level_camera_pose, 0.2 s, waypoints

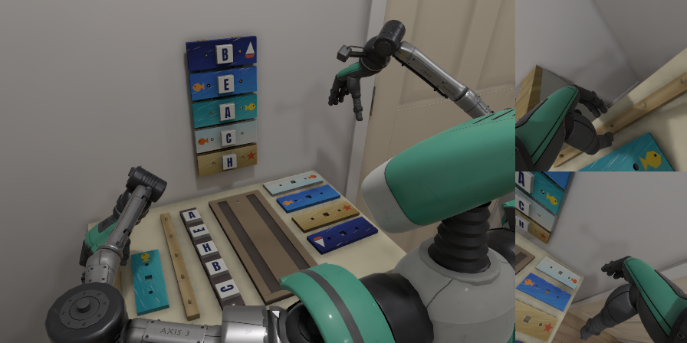R 227 383 959, 0 100 0, -41 0 91, 96, tips 15 -12 123, 21 106 124, 4 106 125, -13 107 122, -28 104 102. L -328 622 644, 0 100 -1, 95 0 32, 34, tips 15 -22 124, 24 -71 125, 6 -71 125, -10 -40 66, -22 -39 59. Base. Camera 1617, 0 51 86, 100 0 0
R557596490500600500459500591096t500500500i500500500m500500500r500500500l500500500 L418655411500600499595500532034t500500500i500500500m500500500r500500500l500500500 B500500500

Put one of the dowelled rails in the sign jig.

L418659411501600500595499532034
